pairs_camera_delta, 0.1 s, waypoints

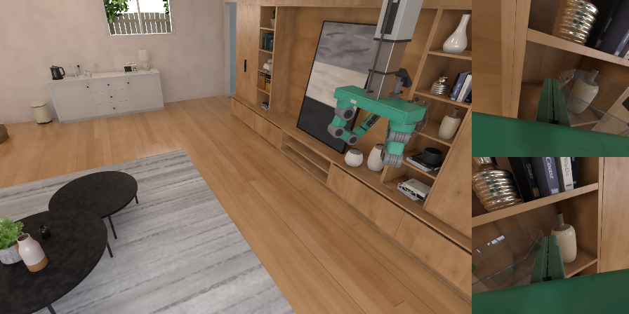R 1470 -380 2016, 100 -5 4, 6 50 -87, 0. L 1448 -452 2148, 99 -9 12, 15 49 -86, 0. Base. Camera 2021, 0 -86 -50

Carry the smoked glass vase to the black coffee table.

R: position x=-56 y=+5 z=-9 rotation rx=+0.0 ry=+10.5 rz=+5.8 grip=+1 | L: position x=-17 y=+14 z=-34 rotation rx=+0.3 ry=+14.5 rz=+7.4 grip=+1 | base forward=+0 left=+0 turn_left=+0.0
